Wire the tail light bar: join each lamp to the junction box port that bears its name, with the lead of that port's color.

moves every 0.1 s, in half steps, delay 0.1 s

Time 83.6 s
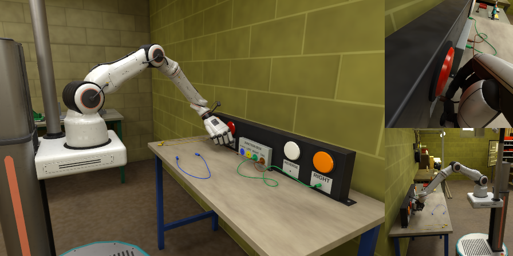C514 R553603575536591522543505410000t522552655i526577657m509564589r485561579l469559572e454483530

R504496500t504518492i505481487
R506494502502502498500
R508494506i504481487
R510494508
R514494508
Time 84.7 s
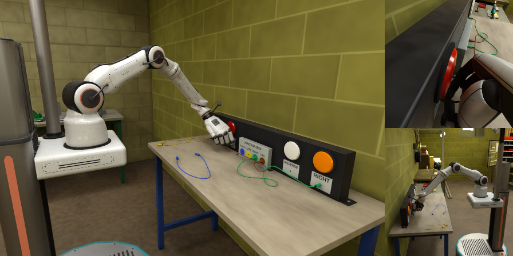C514 R555603576538590522542505409000t521553655i527578657m509564589r485561579l469559572e455485530

Rt501504498i500494497
Rt500499500i501501500l500500501
Ri501502500l500500501
Rt500498500i501502500l501500500
Rt500497500i500502500l501500500
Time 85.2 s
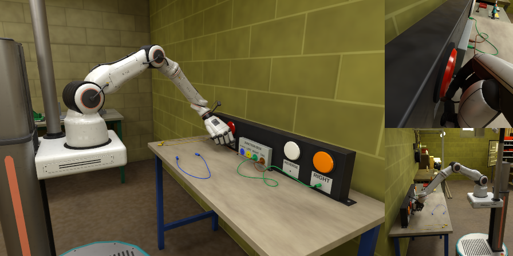C514 R555603576538590523542505410000t521552655i527579658m509564589r485561579l468559572e455484530

Rt500496500i500504500
R498498496t500498500i499504500
hold
Rt501501500m500498507r500499502l500500503
R498496496t502499500i499502499m500499508r500497509l501497507
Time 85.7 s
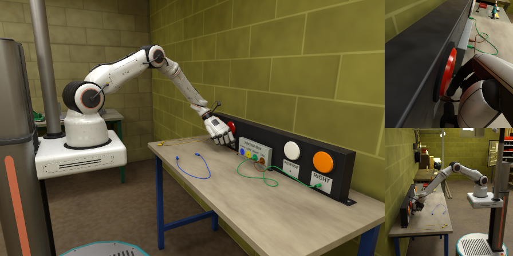C514 R554603576538590523542505410004t521548655i526584658m509564589r485561579l468560572e455484530

R490486492t502496500i499505499m499501510r500498506l502495507
R480476487t502496500m499500509r500498509l501498507
R463466479r500499507
R453460473m500499505r500499506l501501504
R459464477l501500502
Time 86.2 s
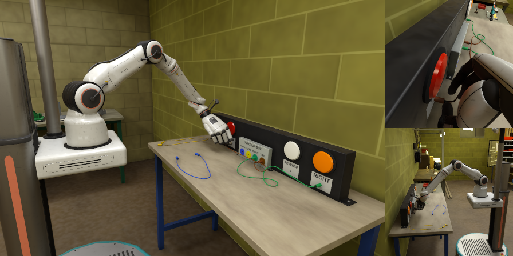C514 R549598573538590523542505410009t524545655i525589657m509562603r486557591l469556582e450474527

R469476483m500500502r500500502
R486490490l501499501
R496496496m500500501
hold
hold
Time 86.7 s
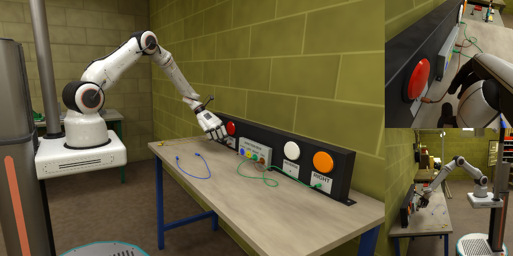C514 R544594570538590523542505410009t524544655i525589657m509562605r486557594l470555584e447470525

R496498494498492502500
R494498490498484504500
R492496486496478506500
R490496484494470508500
R487496482494466508500
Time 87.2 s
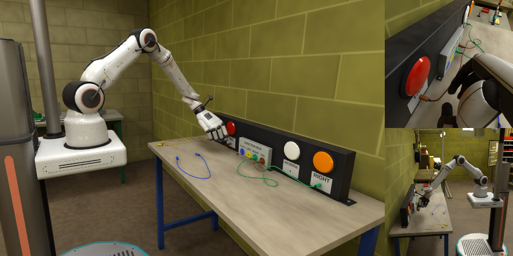C514 R542594569531592525554505416009t524545655i525589657m509562605r486557594l470555584e446466521

R485498480496466510500
R483498480496466510500
R485496480496464508500
R485496480496464506500
R483498480496464506500
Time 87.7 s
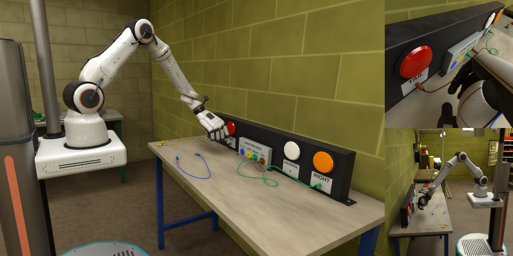C514 R537594565515595528579506438009t524545655i525589657m509562605r486557594l470555584e445458513

R483498480496464506500
R483498480498464506500
R483498480498464506500
R483496480498466504500
R481498481500466504500
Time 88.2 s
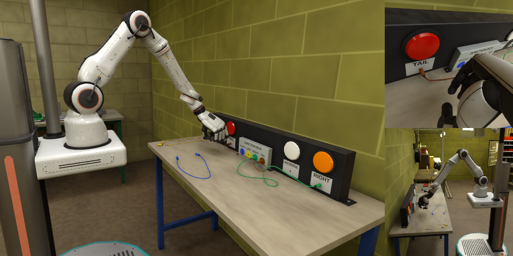C514 R532594560501596528593509465009t524545655i525589657m509562605r486557594l470555584e444454507

R483498480500464502500
R483498480500462502500
R481498481502464502500
R481498481502464500500
R481498481502464500500
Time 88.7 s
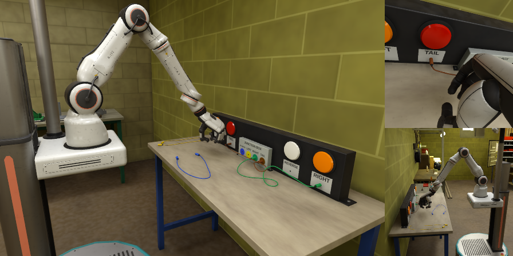C514 R526594555489596525599511503009t524545655i525589657m509562605r486557594l470555584e444450498

R481498481504464500500
R479500481504464498500
R481500481504464496500
R481500481504466496500
R479500481506464498500
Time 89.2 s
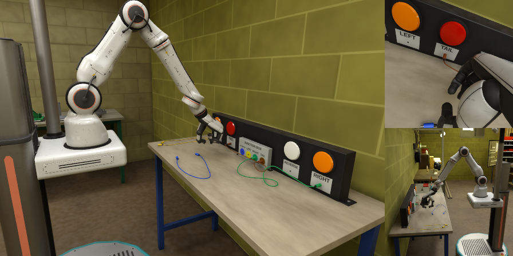C514 R522594551484596522594508533009t524545655i525589657m509562605r486557594l470555584e445450493

R479500481506464498500
R479506481506468496500
R481510483508470496500
R486512486506476496500
R492510492504486498500
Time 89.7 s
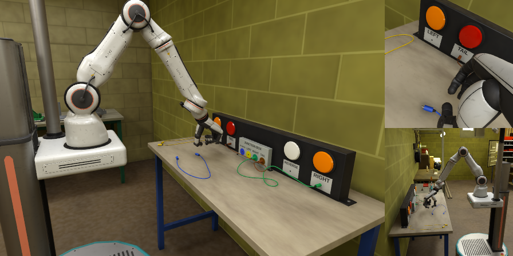C514 R517595546481596521578502562009t524545655i525589657m509562605r486557594l470555584e448451489

R494506496502494500500
hold
hold
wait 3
R498500500
hold
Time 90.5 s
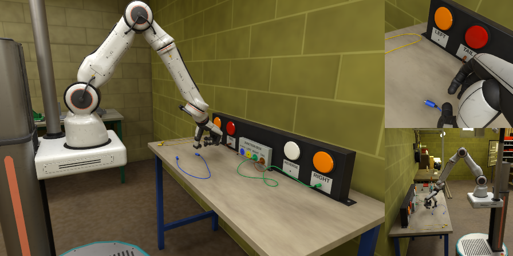C514 R516597545481596521574500567009t524545655i525589657m509562605r486557594l470555584e451452488

hold
hold
R492506504
R486518512
R480534517
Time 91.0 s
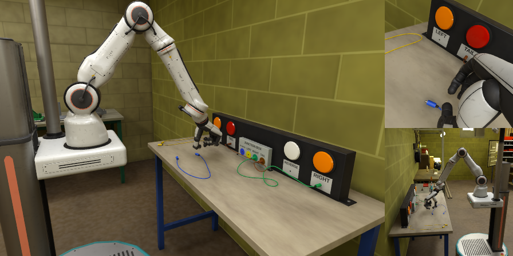C514 R514599547481596521574500567009t524545655i525589657m509562605r486557594l470555584e451453489

R479544519
R482544513
R490534506
R496524502
R498518500
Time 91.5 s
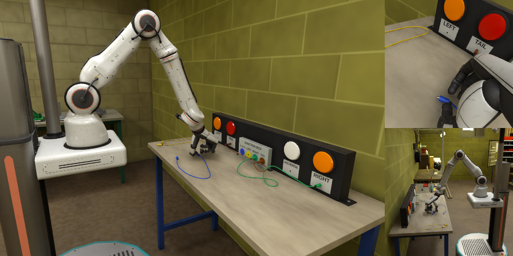C514 R511609550481596521574500567009t524545655i525589657m509562605r486557594l470555584e457458493

R498510498
hold
hold
Rt500502500i500497500
Rt500504500i500495500
hold
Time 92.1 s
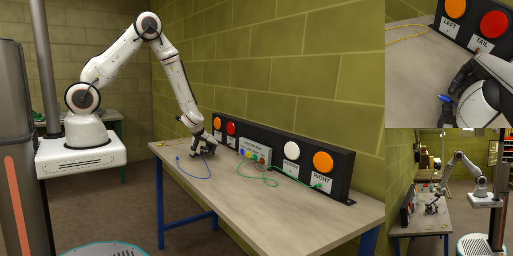C514 R511610550481596521574500567006t525546654i525587656m509562605r486557594l470555584e457459494

Ri501496500
Rt500502501i501496501
Ri500496501
Rt500503500i500496500
Rt499503500i500495500
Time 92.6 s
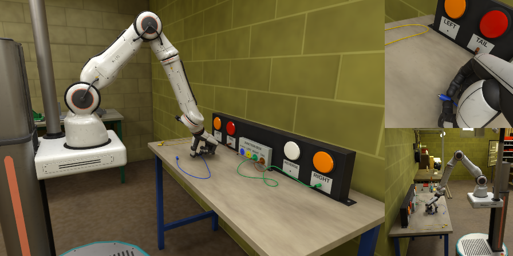C514 R511610550481596522574500567000t525550654i526581657m509562605r486557594l470555584e457459494

Rt499504500i500495500
Rt500502499i500497499r500500499
Rt501509496i502492495m500500496r500500496l500501497
Rt502515492i503486491m500499495l501500496
Rt502516492i503484491r500500496l501501496
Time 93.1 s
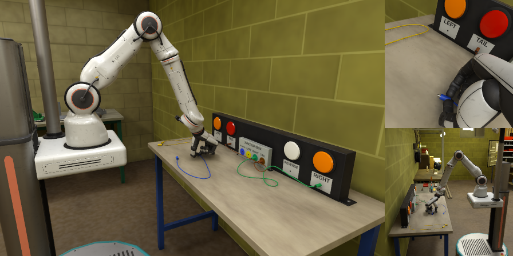C514 R511611550481596521574500567000t525552653i527578656m509562602r486557591l470556582e457459494

Rt502516493m500500495r500500496l501501496
Rm500500495r500500496
Rt502517492i503484491r500501496l500501497
Rm500500496r500501496l500501497
R498496500m500500496r500501496l500501497
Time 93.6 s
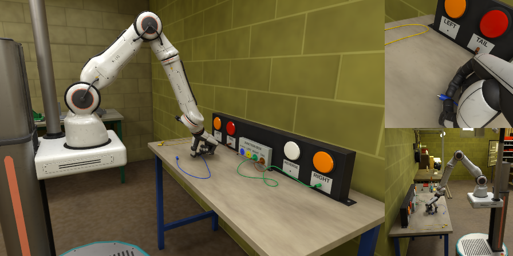C514 R511610550481596522574500567000t525553654i532577656m509561595r486558585l470558577e457459494

R498480500
R500460496500502500500t503516492i496487493m500501496r500501496l500501497
R512442486500512500500t503513493i495490494
R525436471498520500500t504511494i497491495r499501497l500501498
R537452459498528504500t504513494i502489494m500502498r499502499
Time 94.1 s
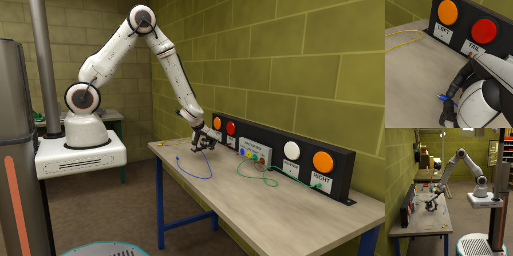C514 R514600547483596523580500561000t525552654i526578656m509562590r486559580l469559572e450452490

R547472453496534506500t503515493i503487493m500502499
R550486448496536506500t502517491i503486491r500502499
R550488448496536504500t502518491i503485491
R550490446496536504500t502516492i502486492
R548492449496536504500t502516491i502485491
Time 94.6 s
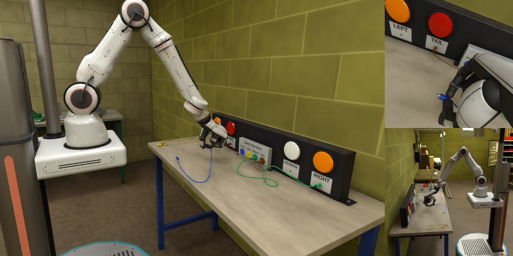C514 R527595534485595526595506531000t526553654i528578656m509564589r486561579l469559572e448450486

R550492446496536504500t502517490i501484490
R548492449498536502500
R550492446498538500500
R550494446498538502500
R550494448498536502500
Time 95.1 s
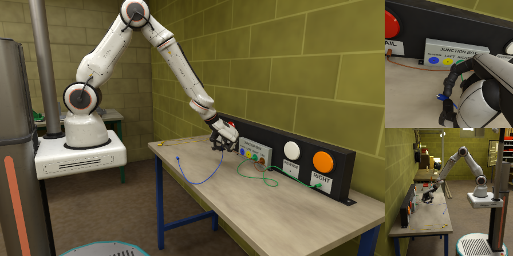C514 R540594521491595529600509500000t525553654i534576656m509564589r486561579l469559572e449450483

R550494448498536500500
R552492448498538500500t504518490
R552494448500538500500
R552496446500538498500
R552496446500538496500
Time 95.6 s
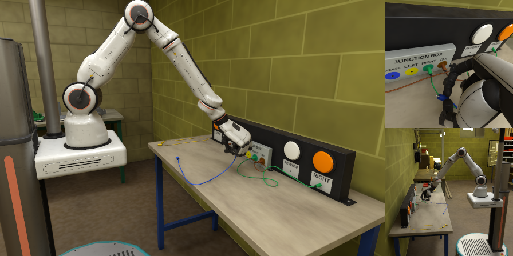C514 R555594505502595531592511462000t525553655i535576656m509564589r486561579l469559572e454453481

R552498448500536496500t505518489i495484490
R552500448500536496500
R552502446500538496500
R552502448500538494500t506518490i500485491
R550504448500536494500
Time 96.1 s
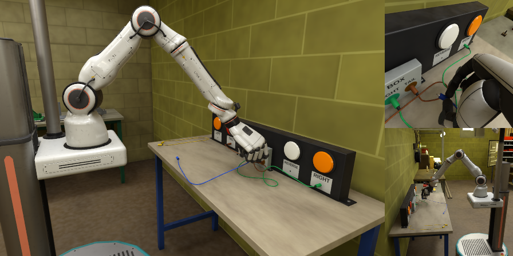C514 R570594490515594530574509433000t526553654i528577656m509564589r486561579l469559572e461459480

R550508448500536492500
R553508450500536492500
R553512454502536492500
R559524464502532490500
R561536480500526490500
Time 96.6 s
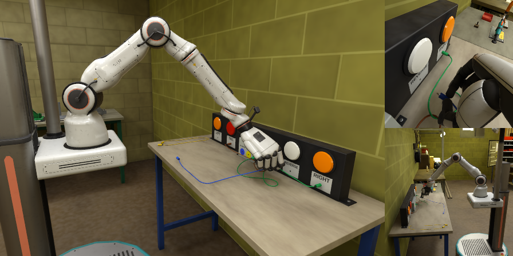C514 R586598477530592525549507413000t527553654i527577656m509564589r486561579l469559572e470469480

R548536499
R530528509498506496500
R514512508
Rt504517491i502487493
Rt504512493i501491496m500500499r499501499l500501499
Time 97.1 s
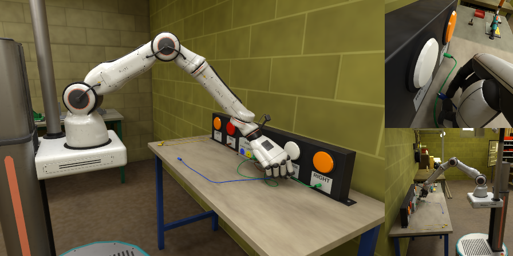C514 R594604477534591522543505410000t527553654i527577656m509564589r486561579l469559572e476478482

Rt502508496i500495498
hold
Rl501499500
Rm500500501l501499501
hold
hold
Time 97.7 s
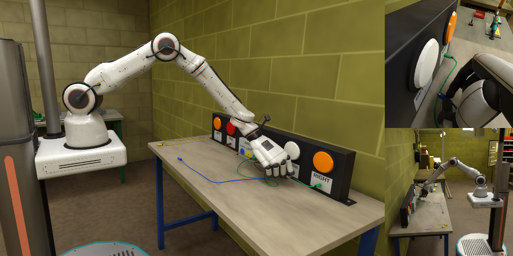C514 R594604477534591522543505410000t527552655i526578657m509564589r485561579l468560572e476478482

R500494500500496500500
R502488502500494502500
R510490504498490504500
R518496507498484504500
R516504508498486504500
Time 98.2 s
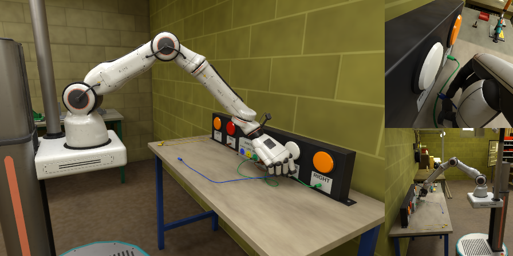C514 R596603478531592523549505413000t527552655i526578657m509564589r485562579l468560572e476478481

R512506506498492502500
R508506506t501508495
R504502506500498500500
R504500506
R508496504
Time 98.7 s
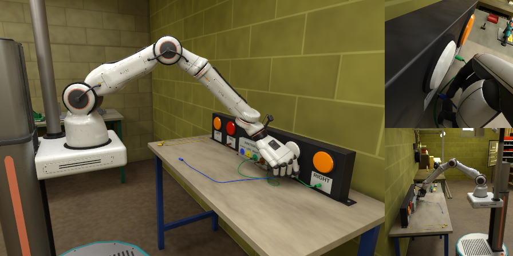C514 R599605480528593524554505416000t527552654i526578657m509564589r485562579l468560572e478481481

R506496504
R504496502502500498500
R502496502502500496500
R500496500502500496500
R500496502502500496500
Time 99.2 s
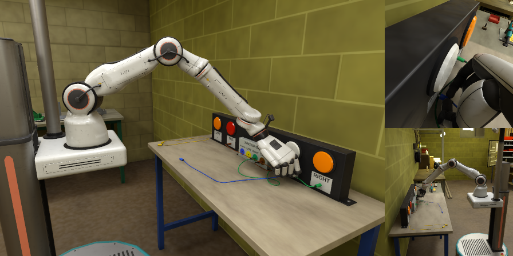C514 R600605480529592525554505416000t527552654i526578657m509564589r485562579l468560572e478482481

R500496500502500496500t500510495i501492496
Rt501512494i502491495
R500494502502500496500t501511495
R500494502t500509496i501493497
R500494500502500496500t500511495i501491496
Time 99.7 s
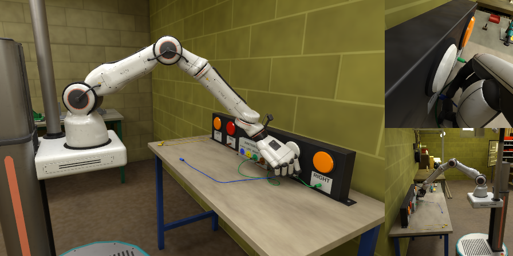C514 R601604480532591526554505416000t526552654i526578657m509564589r485562579l468560572e478481481

Rt501513493i502490494
R500496502504500498500t502514492i502488493
R502496504t502516491i503486492
R504494506502500498500t502518490i503485491
R506494508
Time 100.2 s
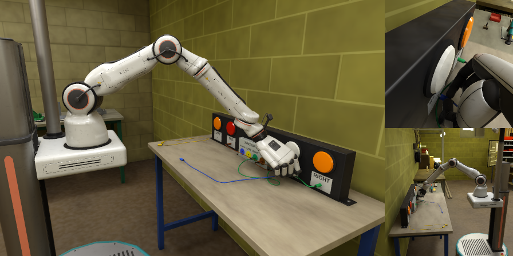C514 R601604480534590528554506416000t525553654i526578657m509564589r485562579l468560572e478481480

R510494510500500498500
R510496512t504517490i503484491
R510494514
hold
hold
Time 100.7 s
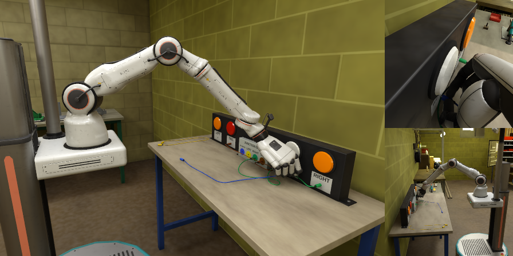C514 R603604481535589528553506416000t524553654i526578657m509564589r485562579l468560572e478482481

hold
hold
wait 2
R500498504
R496500500
R492500496
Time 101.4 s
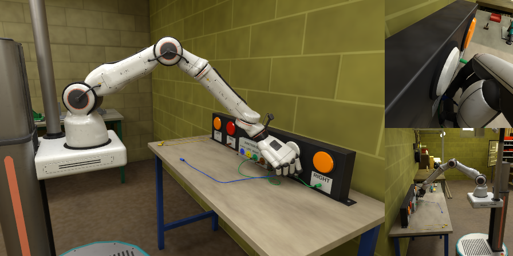C514 R603604481535589528554506416000t525553654i526578657m509564589r485562579l468560572e478482481

R488498496
R482498493
R478494491
R478484489t503516492i503486492
R480474491t502511494i502490495m500500499l501500500
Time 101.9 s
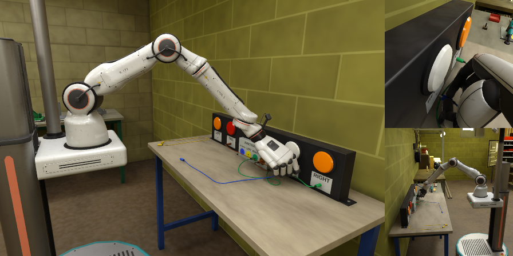C514 R599603480535589528554505416000t526553654i527578657m509564589r485562579l468560572e476478480

R486470492t502508495i501493496
R492474496
R496486498t502508496i501494497
hold
Rt501508496m500500501
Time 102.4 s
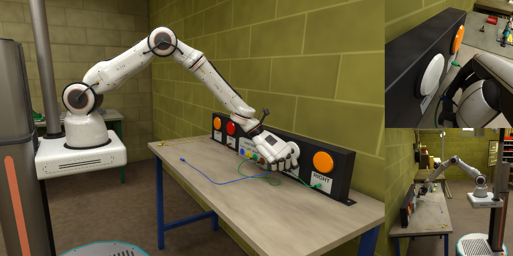C514 R597598479535589528554505416000t526552654i527578656m509564588r485562579l469560572e474474479

hold
R500496500
R508494504498504502500
R514494508496506504500
R512500510496508506500t502509496i501493497
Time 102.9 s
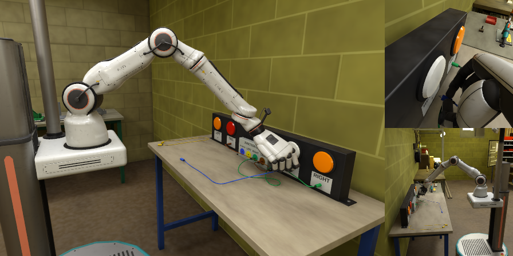C514 R599597479534590526552505415000t526552654i527578656m509564589r485562579l469560572e475476480

R508508508496508506500t501508496i500494497
R504518504496506504500t502510495i501492496
R500524502t502512494i502491495
R498524500500502500500t502508496i501494497
R498520500
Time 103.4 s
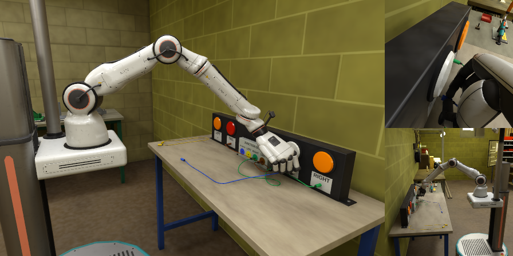C514 R600602480532592523547505412000t526552654i527578656m509564589r485562579l469560572e478481482

hold
R498500500
hold
hold
R500498500500498500500
hold
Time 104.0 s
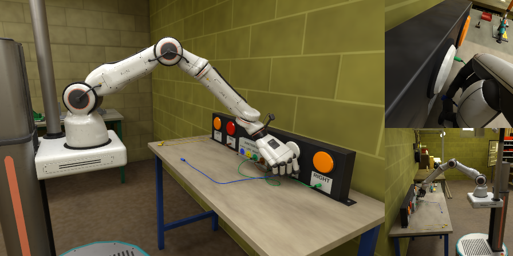C514 R600604480532592523548505412000t526552654i526578656m509564589r485562579l469560572e478482482

R500500500500496500500
R500500500502496498500
R504498500
R506496504
R504498504
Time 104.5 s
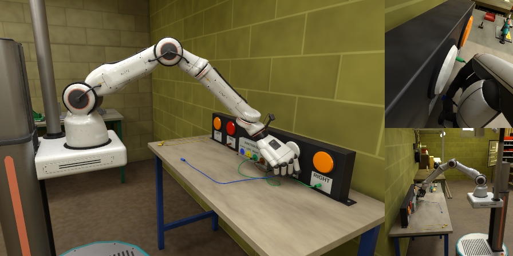C514 R601604481532592524550506413000t526552654i526578656m509564589r485562579l469560572e479483482

R502498502500500498500
R502496502502500496500
R502494502502500496500t501509496i501493497
R502494502502500496500t502511495i502492496
R502494502502500496500t502513494i502490495
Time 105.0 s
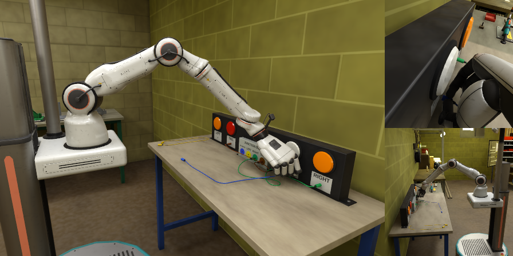C514 R602604481534590525550505413000t525552654i526578656m509564589r485562579l469560572e478482482

R502496504t502514492i502488493
R504494504502500498500t503516492i503486492
R506494506t503518491i503485491
R508494508
R510494512500500498500t502518491i502482489
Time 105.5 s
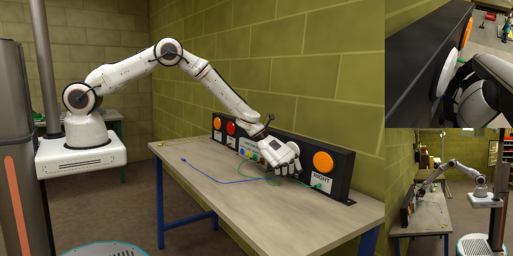C514 R603604481535590526550506413000t524553654i526578657m509564589r485562579l469560572e479483482

R510494512
hold
hold
hold
R502496502
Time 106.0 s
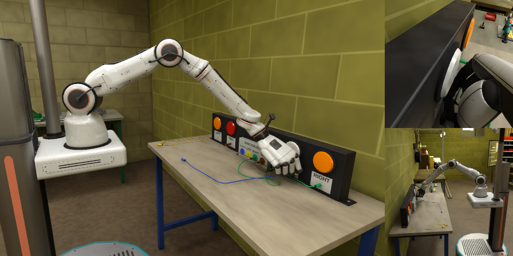C514 R604604482536590526549506413000t523553654i526578657m509564589r485562579l469560572e479483482

R498498500i504482490r500500501
R498498500t503513494i503487493m500500503r500499502l501499502
R498498500t502504498i501498497m500497509r501497509l502497507
Rt501497500i499505500m500498514r500498509l501497511
Rt501497500i499506500m500499512r500498506l501498509
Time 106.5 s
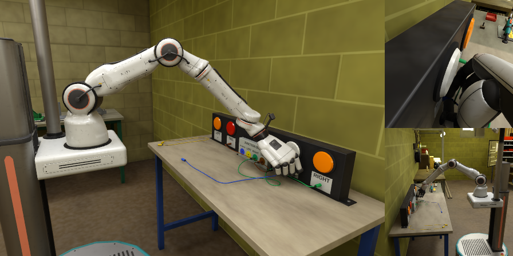C514 R603603482536589526550505413000t524553654i526579656m509561598r486559587l470556578e479483482

Rt501496501i499506501m500500503r500500503l500499505
Ri499502500m499500503r500500503l500500502
Rt500499500r500500503l501500502
R496498498i500499500r500500503
R490500496500504500500r500499502
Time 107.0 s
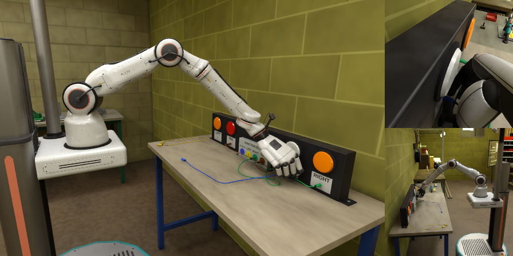C514 R603604482536590526550505413002t525549654i525585657m509561604r486558592l470556585e479483482

R484502492500506500500t500501500m500501501r500499502
R482504493500506500500
R484502492500506500500
R490500496
hold
